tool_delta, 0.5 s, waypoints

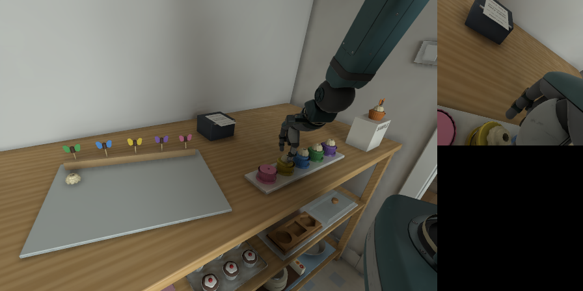R 228 314 579, 0 100 0, -14 0 99, 27, tips 15 17 125, 15 76 126, 7 43 74. Base. Camera 1213, 3 47 88, 100 -7 0

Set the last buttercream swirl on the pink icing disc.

R686493487500500453499t500500500i500500500m500500499 B500500500
